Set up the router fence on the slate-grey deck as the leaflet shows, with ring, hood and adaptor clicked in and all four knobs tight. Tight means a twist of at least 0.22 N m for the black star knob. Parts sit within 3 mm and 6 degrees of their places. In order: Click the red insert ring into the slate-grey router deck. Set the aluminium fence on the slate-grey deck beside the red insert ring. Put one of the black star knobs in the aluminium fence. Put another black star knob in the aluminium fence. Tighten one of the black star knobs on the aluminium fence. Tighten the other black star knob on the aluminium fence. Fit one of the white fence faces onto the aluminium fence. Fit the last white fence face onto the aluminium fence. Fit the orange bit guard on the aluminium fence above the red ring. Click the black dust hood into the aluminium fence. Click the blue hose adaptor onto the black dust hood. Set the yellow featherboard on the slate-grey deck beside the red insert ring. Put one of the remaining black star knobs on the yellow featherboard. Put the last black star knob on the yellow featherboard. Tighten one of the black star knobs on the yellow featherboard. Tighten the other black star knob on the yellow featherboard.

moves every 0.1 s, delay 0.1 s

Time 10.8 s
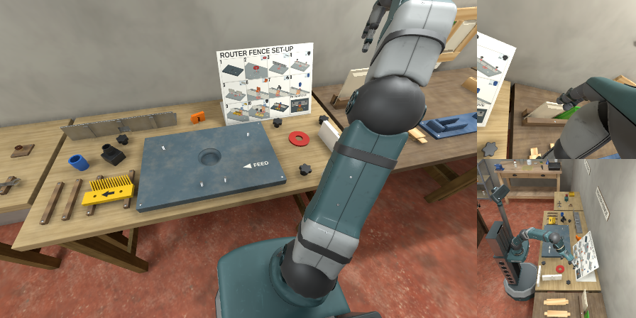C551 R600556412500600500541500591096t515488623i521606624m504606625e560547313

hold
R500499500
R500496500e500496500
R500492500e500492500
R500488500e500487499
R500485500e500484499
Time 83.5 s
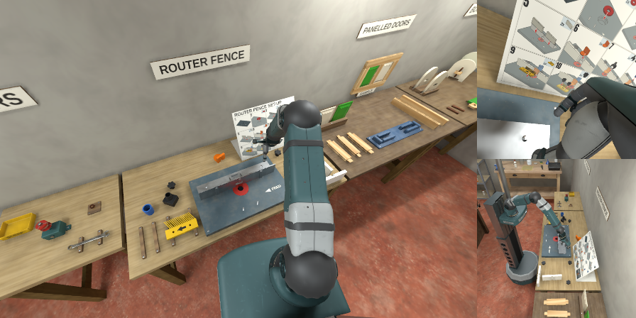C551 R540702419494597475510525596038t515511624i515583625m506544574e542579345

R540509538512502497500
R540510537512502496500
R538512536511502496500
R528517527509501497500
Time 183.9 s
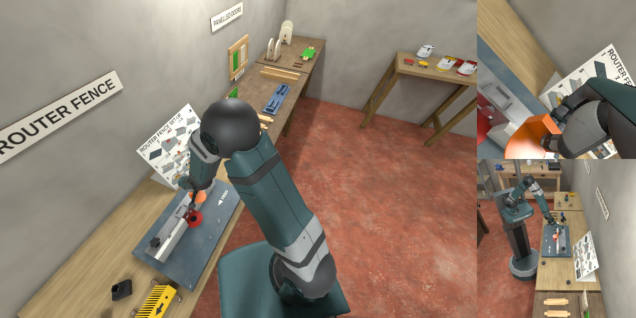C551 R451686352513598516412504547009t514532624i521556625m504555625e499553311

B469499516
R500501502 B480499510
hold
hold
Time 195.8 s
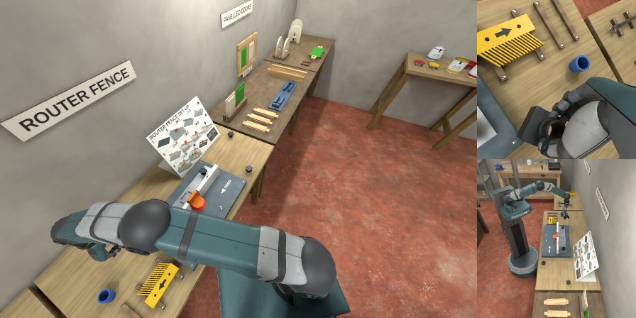C551 R386692302513580558474560424026t515526624i522566625m504567625e460590281

R518494541499533504500
R520496540499533505500t502516496
R521497539499533505500
R522498538499533505500
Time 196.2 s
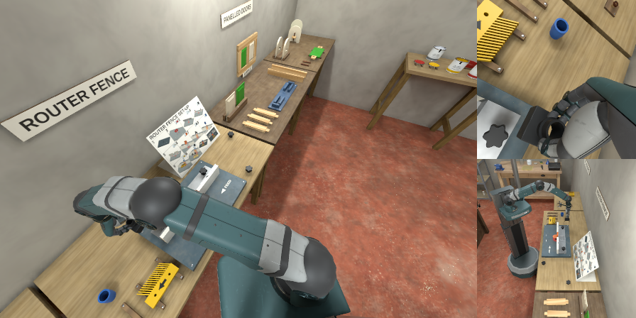C551 R394689318533582546438556445026t515526624i522566625m504567625e465584291

R523499538498533505500
R524500538498533505500
R526501538498533505500
R527501537498533505500
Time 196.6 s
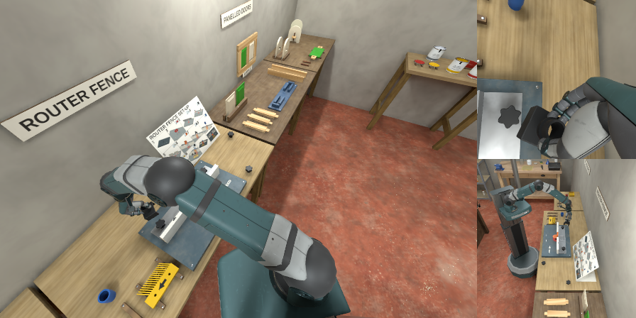C551 R403689333544586524415549480026t515526624i522566625m504567625e470579300

R529502536498533506500
R532503535498533506500t503516496
R536505533498532506500
R540508531498532506500
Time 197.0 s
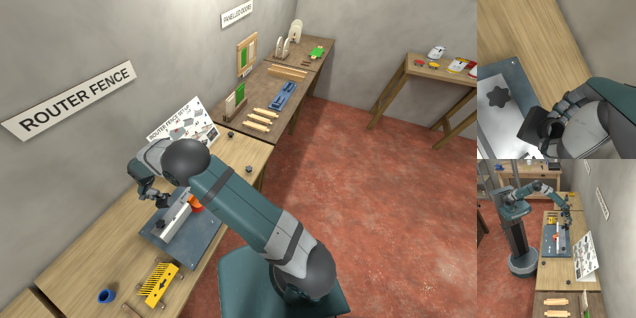C551 R415690347543590500412542521026t515526624i522566625m504567625e477575308

R544513528498532506500
R545517524498530506500
R532522515499520504500
R516522507500509502500
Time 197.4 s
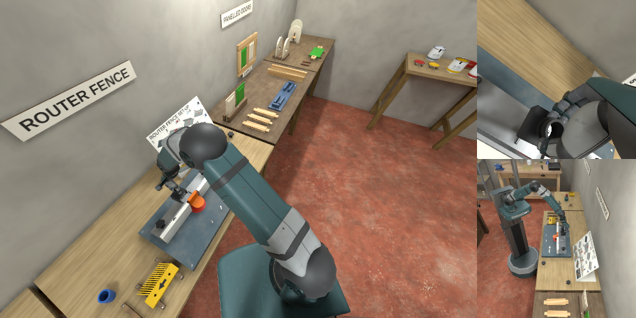C551 R432695358530593479426536557026t516526624i522567625m504567625e485572316

R505516503
R501506501500501500500
hold
hold
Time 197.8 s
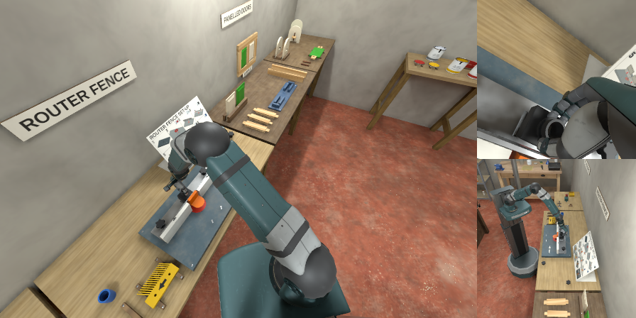C551 R436702360526594477431535563026t516526624i522567625m504567625e486574319

R501505501500496498500
R502510502500493496500
R502508501
R501502500500498499500
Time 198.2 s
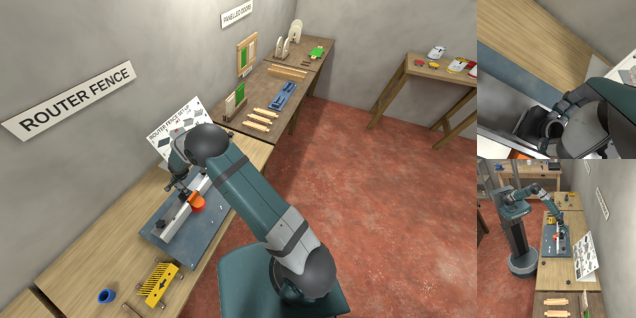C551 R436704360529593478429537560026t516526624i522567625m504567625e485576319

hold
R501500500
hold
hold
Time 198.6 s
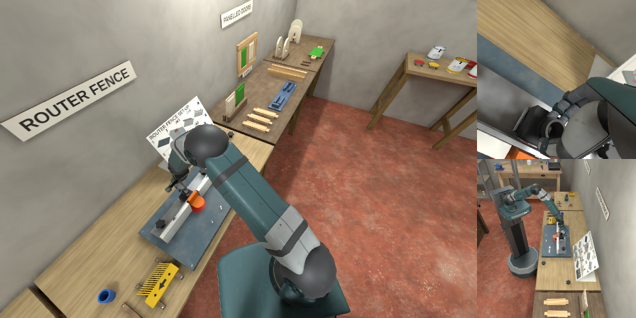C551 R436704360530593478428537558026t516526624i522567625m504567625e485577320

hold
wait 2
R500502500500501500500
R500503499499502500500
R500504499
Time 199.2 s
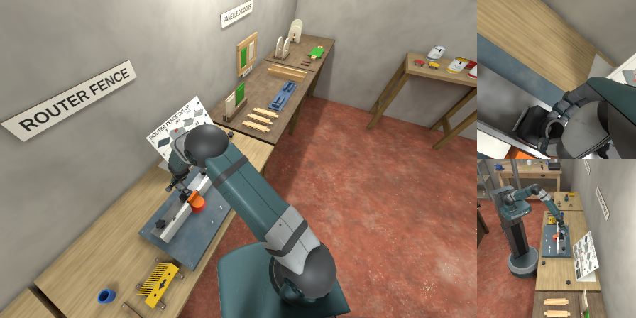C551 R436705360530593478428537559026t516526624i522567625m504567625e485577320

R500505500
R500506500
R500505500
R500503500
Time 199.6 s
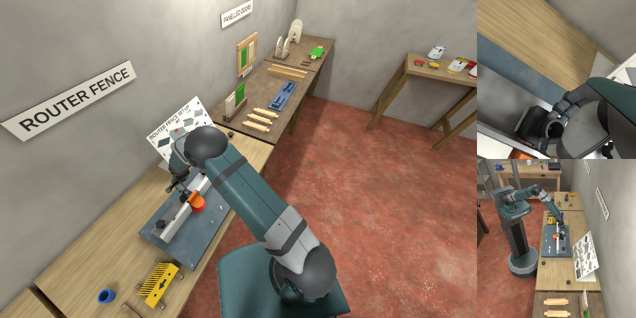C551 R436707360530592477429538559026t516526624i522567625m504567625e484579320

Rt501516496m500495499
hold
hold
R500502500t501508498i499494498m500498499
R499502501t501500500i500500501m500500499
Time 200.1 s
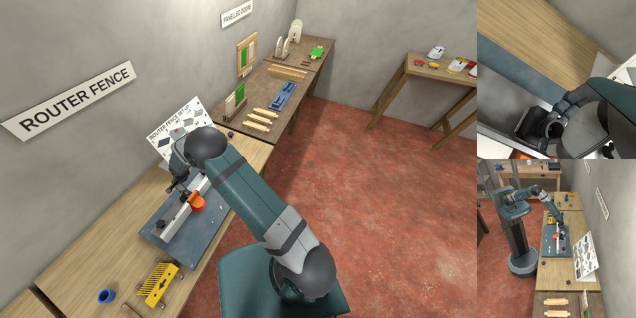C551 R436707360530593477429538560026t516525624i522566625m504566625e484579320

Rt500498500i500502500m500503500
Rt500497500i500505500m500505500
Rt500495500i500508500m500508501
R500500500t499494500i500507500
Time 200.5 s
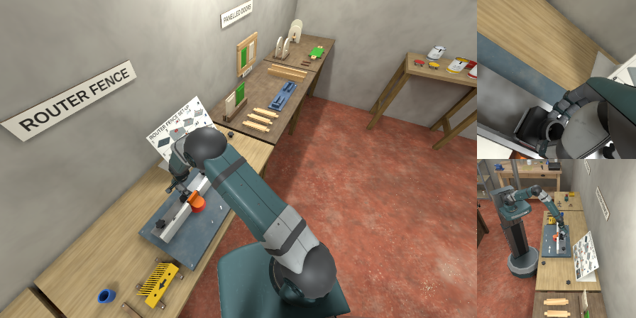C551 R436708360530592477429538560033t516522624i522569625m504570624e484580320

Rt499494501i500507501m500505501
Rt498493501i499507501
Rt498493501i499507501
Rt498492500i499507500m500502500
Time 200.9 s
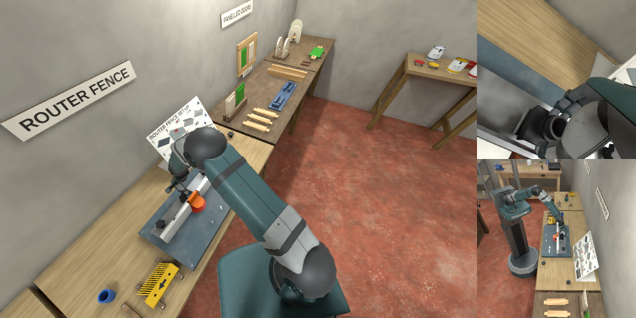C551 R435707361530593477429538560039t516520624i521573625m504575625e484580320

R502496499i499507500m500502500
R502486499t498492500
R503478499502500502500i500501500
R503476498506501507500t499495500i501497500m500499500
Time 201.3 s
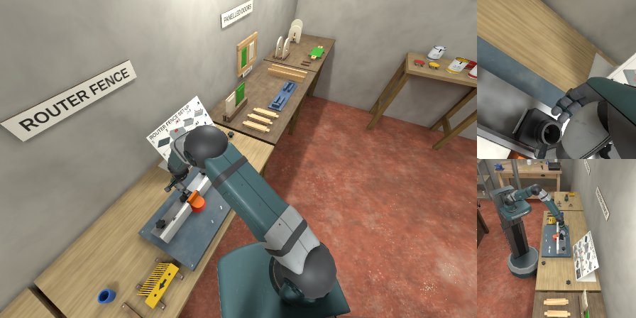C551 R436704360530593477429538560049t515515624i520580625m504577625e485578320

R503481497510503512500t500503500i501496500m500499500
R504491496514504517500t501505500
R505498496514503517500t501505500
R505500497511502513500
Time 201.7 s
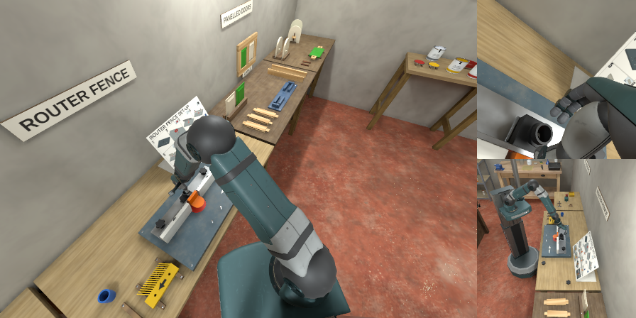C551 R436698360511599491427514567045t515516624i521576625m504576625e489568316

R502500498507502509500t500505500i500496500m500495500
hold
Rt500504500i500496500m500495500
Rt500504500i500496500m500495500
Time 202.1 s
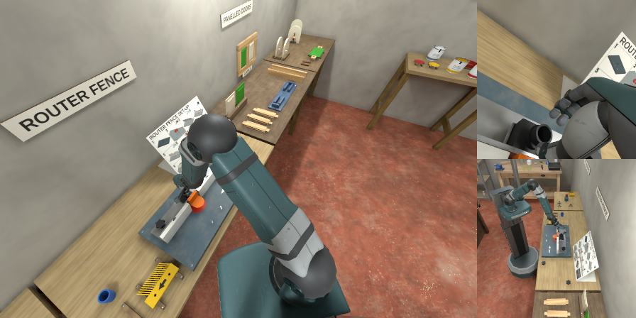C551 R437698359500600500427500569037t515520624i521573625m504572625e490567315

Rt500504500i500496500m500495500
Rt500504500i500496500m500495500
Rt500504500i500496500m500495500
Rt500504500i500496500m500495500
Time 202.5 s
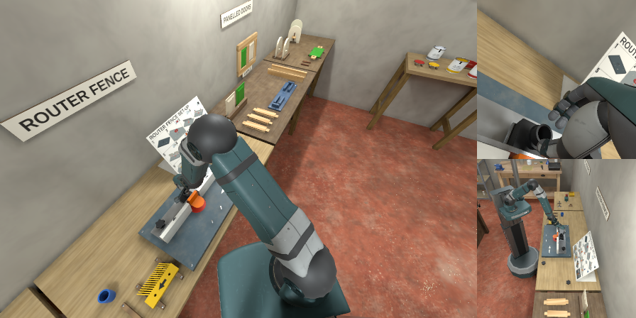C551 R437698359500600500427500569027t515525624i521568625m504566625e490567315

Rt500504500i500496500m500495500
Rt500505500i500496500m500495500
Rt500505500i500496500m500495500
Rt500505500i500496500m500496500
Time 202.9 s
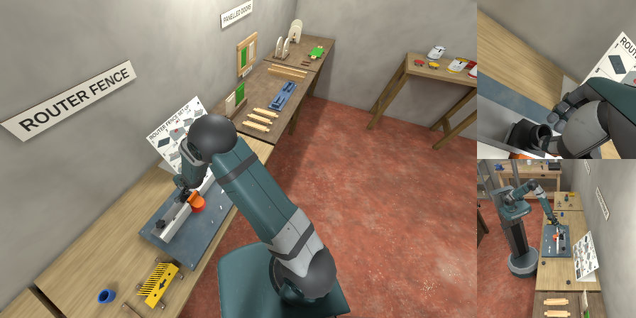C551 R437698359500600500427500569017t515530624i521563625m504560625e490567315

Rt500505500i500496500m500497500
Rt500505500i500496500
Rt500504500i500496500
Rt500505498i500497499m500498499
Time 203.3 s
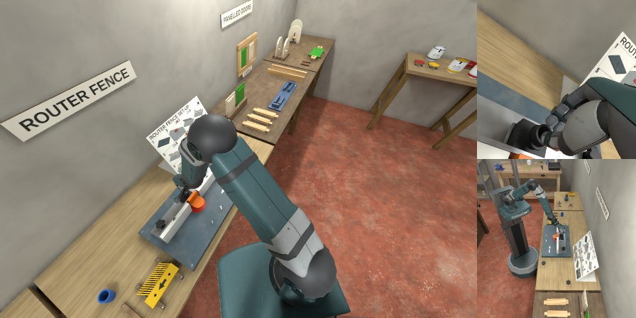C551 R437698359500600500427500569007t515536624i521558625m504556625e490567315

Rt500502500i500498500m500499500
Rt500506498i500497499m500498499
Rt501512496i499493497m500496498
Rt500499501i500500501m500501501
Rm500502501
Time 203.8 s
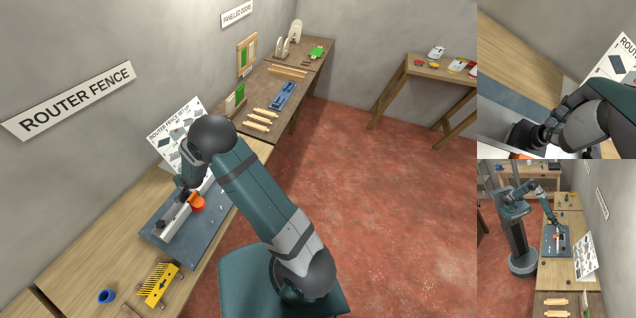C551 R437698359500600500427500569000t516543623i521554624m504554624e490567315

hold
hold
R500502500t500499500
R500505500
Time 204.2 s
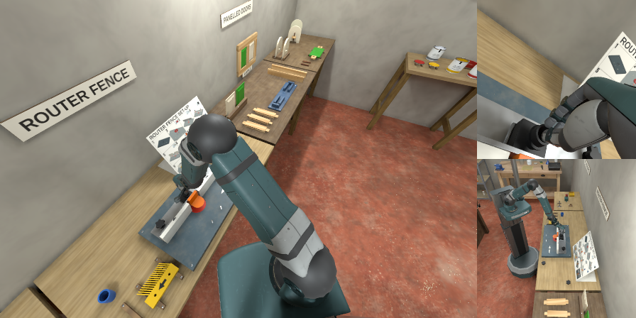C551 R437698359500600500427500569002t515538625i521556626m504555625e489567315

R500507500
R500507500
R501506500
R501507500
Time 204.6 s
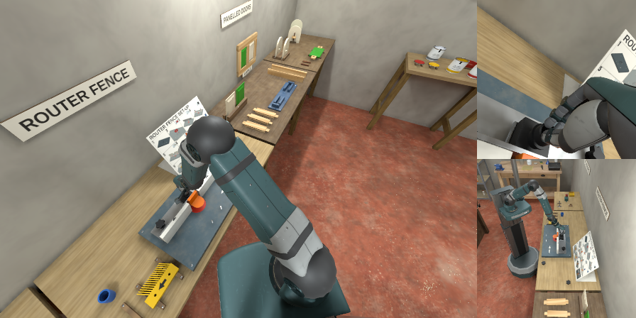C551 R437701359500600500427500569003t515538625i521555626m504555625e489569316

R501509500
R501511500i500501499
R501514500
R501516500
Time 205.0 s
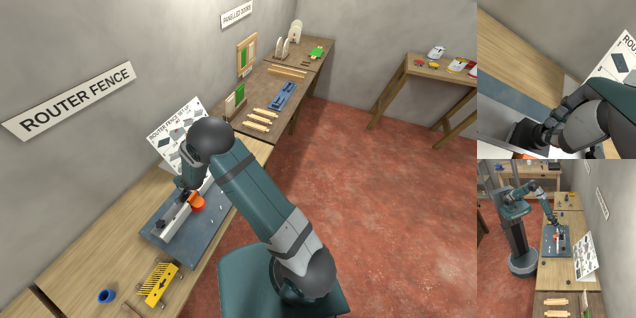C551 R436701360499600500427500569003t516538624i521556625m504555625e488569317

hold
R501515501
Ri500500501
Rt500498501
R501513501
R501503501m500501500
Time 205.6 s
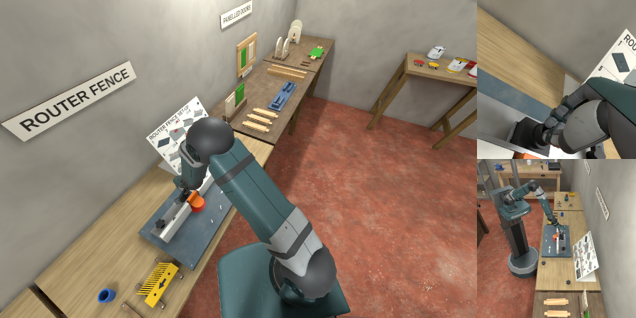C551 R436701360500600500427500569002t515538624i521555625m504555625e487570318

R500490499t501492501i500507500m500507500
R494478488500497500500t501477500i500522499m500518500
R487472475500494500500t501470499i500530499m500526500
R479483463500491500500t500476499i500525500
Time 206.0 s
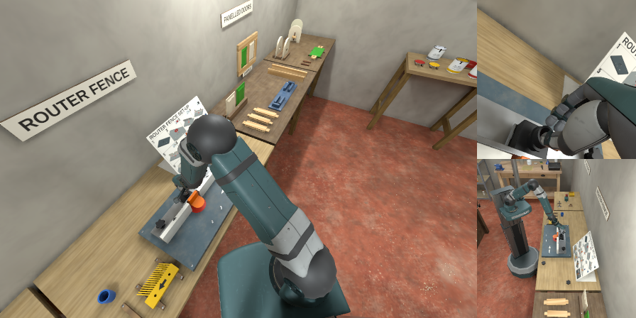C551 R436697357500600499426501568018t515530625i521563625m504563625e490566313

R473497458500490500500m500516500
R471505455500489500500m500508500
R471506454500489500500i500501500
R471506453500489500500
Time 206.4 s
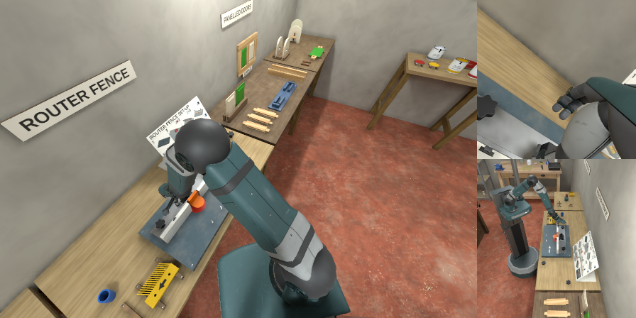C551 R426693341500600499418501557065t515507624i521587625m504586625e486563305

R471506453500489501500
R471506453500489501500
R471505453500489500500
R471505452499489500500
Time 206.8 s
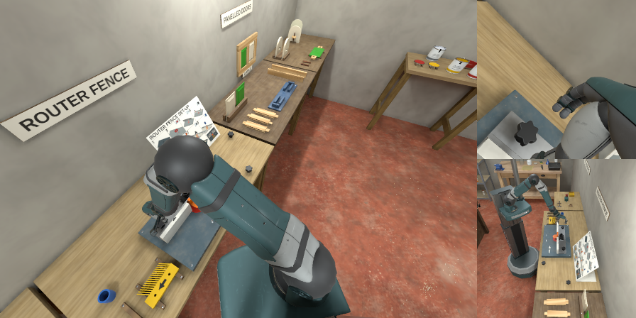C551 R415696323500600500410500543067t515506624i521588625m504587625e479565297

R471506452499490500500
R472506453500490500500
R472505453500490501500
R472505453500490501500
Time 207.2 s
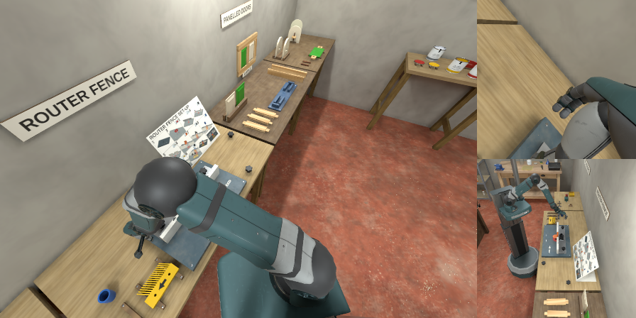C551 R403698304501600499404501528067t515506624i521588625m504587625e473568288

R472506453500490500500
R472506453500491500500
R472505453500491501500
R472505453500491501500
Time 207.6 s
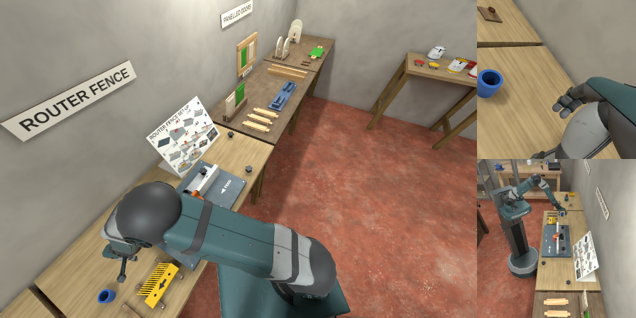C551 R391701285501600499401501514067t515506624i521588625m504587625e467574278

R472506453500492500500
R473508454499492500500
R475510458500493501500
R483514471500495501500
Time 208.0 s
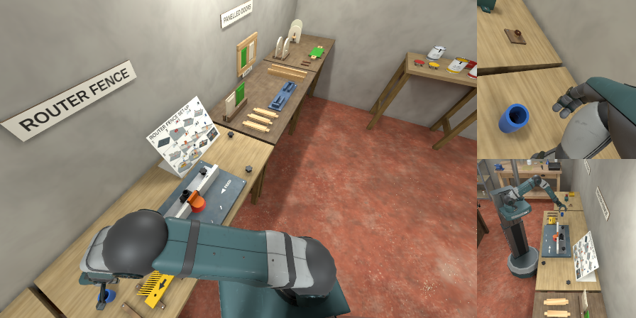C551 R380703266501600499400501502067t515506624i521588625m504587625e463581269

R492517484
R498513494
hold
hold
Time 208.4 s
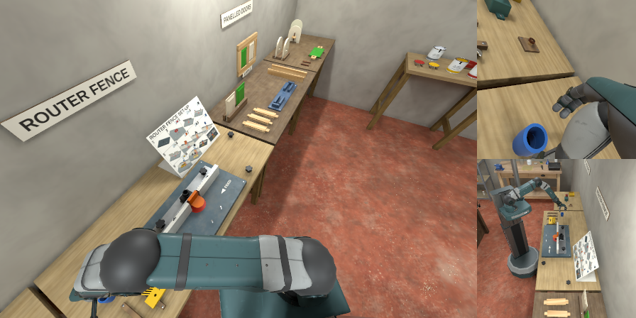C551 R375709257500600499400500497067t515506624i521588625m504587625e460588265

R500499500500500500500
hold
hold
hold
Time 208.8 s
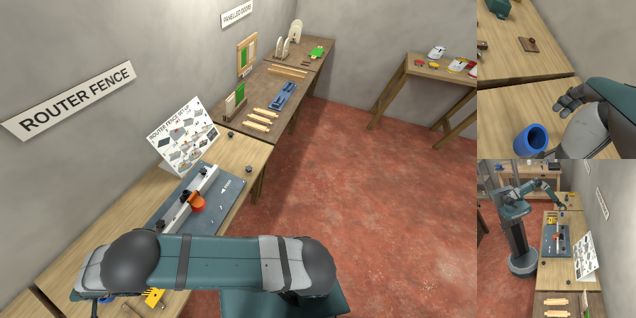C551 R375709257500600499400500497067t515506624i521588625m504587625e460589265

hold
hold
R500499500
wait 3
R501508499
R501516499
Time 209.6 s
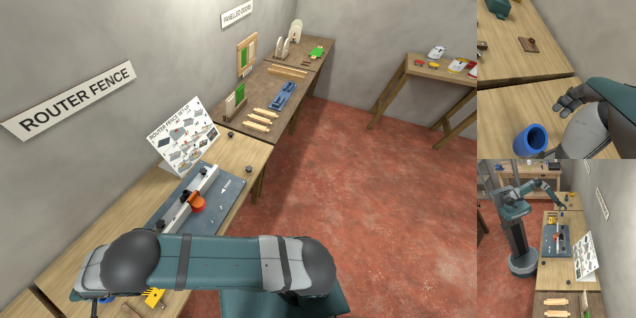C551 R375709257500600499400500497067t515506624i521588625m504587625e460589265

R501521499
R501521499
R501519499
R501516500
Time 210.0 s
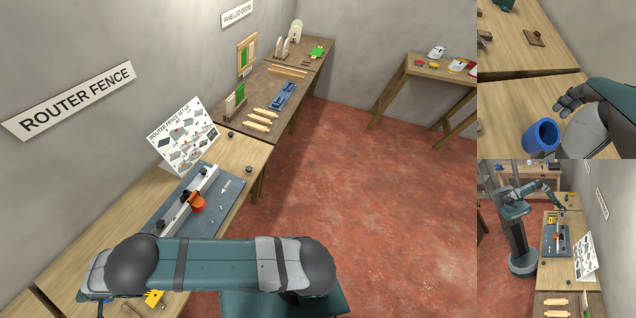C551 R375718257500600499400500497067t515506624i521588625m504587625e458594265

R501510500
hold
hold
hold
Rt500514500i500488500m500488500
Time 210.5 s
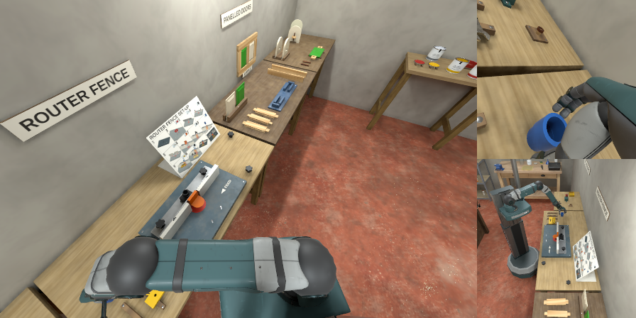C551 R376721257500600499400500497067t515506624i521588625m504587625e457598265

hold
Rt500513500i500488500m500488500
Rt500510500i500488500m500488500
Rt500509500i500488500m500488500
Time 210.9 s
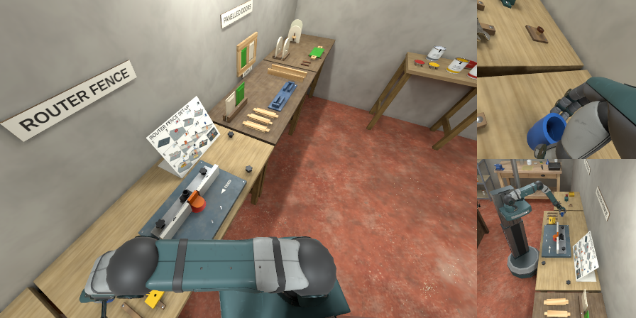C551 R376721257500600499400500497043t515519624i521576625m504576625e457598265

Rt500502499i500498499m500499499
Rt501517496i499493498m500498498
Rt502530491i499486495m500494496
Rt503531491i499482495m501491497
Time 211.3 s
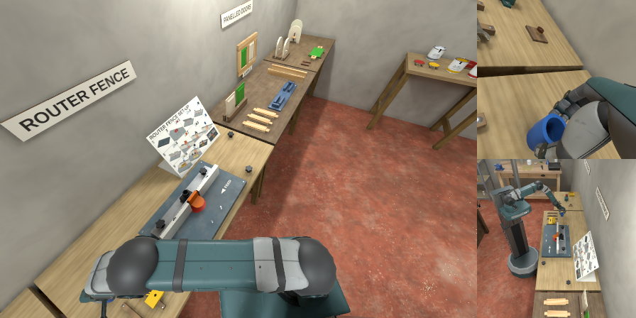C551 R376721257500600499400500497038t515520624i521572625m504572625e457598265

Rt503531490i499478494m501487496
R500495500
R500487500t503531490
R502476504
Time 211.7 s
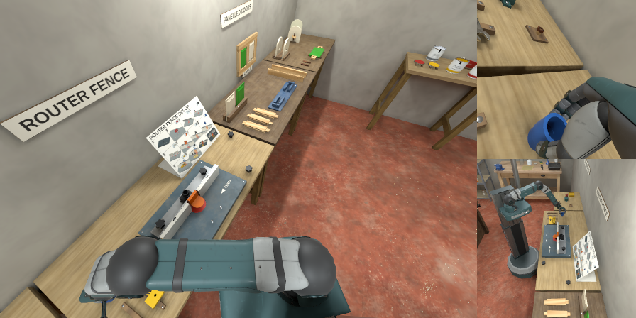C551 R376721257500600499400500497035t515522624i521571625m504572625e457598265

R507466511500502500500
R514466523500504500500
R522475536500506500500
R527484544500508500500
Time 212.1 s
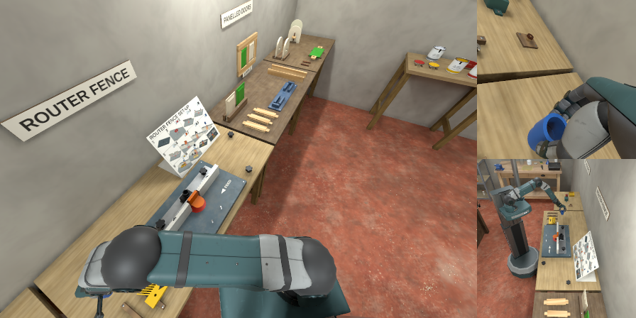C551 R378709262500600499400500500035t515521624i521571625m504572625e461586267

R529487547500509499500
R529488548500509499500
R529488548500510499500
R528488548500510500500
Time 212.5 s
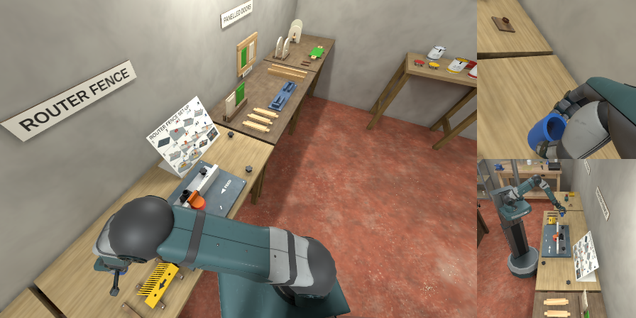C551 R390703280500600499401500512035t515521624i521571625m504572625e466576276

R528488548500510500500
R529489548500510499500
R530489548500510499500
R529488549500511500500
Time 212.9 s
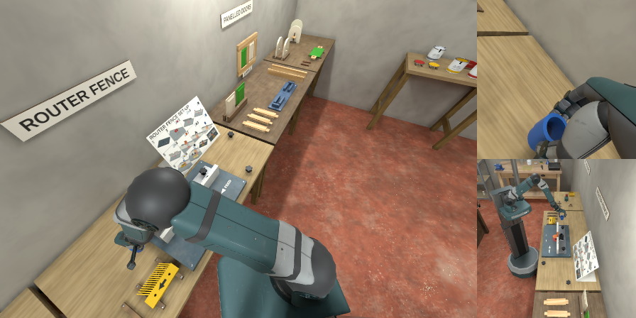C551 R401698299500600499404500526035t515521624i521571625m504572625e472569286

R529488549500511500500
R530489549500511499500
R530488549500511499500
R530488549500511500500
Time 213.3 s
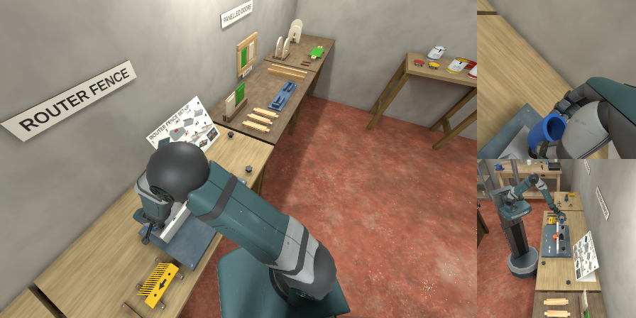C551 R413693319500600498409500541035t515521624i521571625m504572625e479563295

R530488548500512500500
R530488548500512500500
R530489549500511500500
R530490549501511500500
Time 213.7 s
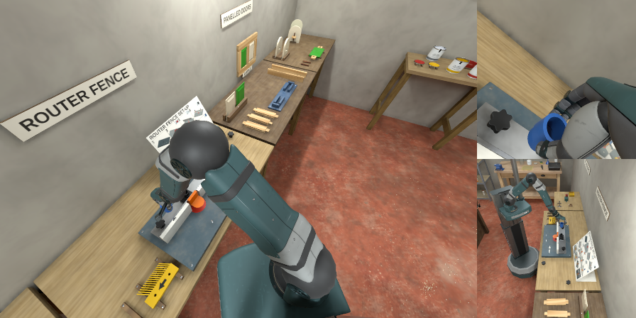C551 R424688338499600498417501556035t515521624i521571625m504572625e487559302

R530492548500511500500
R525500539500509500500
R515512524500505499500
R507516511500502499500
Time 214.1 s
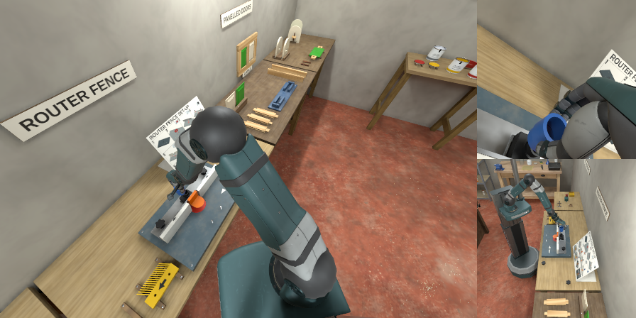C551 R435686356499600498427500568035t515521624i521571625m504572625e494558309

hold
R502502501
hold
hold
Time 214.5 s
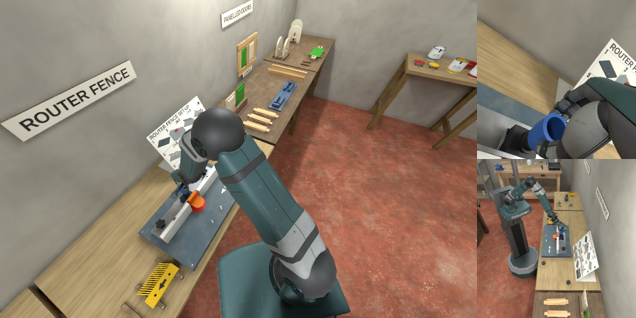C551 R437690359500600498428501570035t515521624i521571625m504572625e493561312

R496502504496501497500
R493504506492502494500
R493505507491502492500
R494505506492502493500
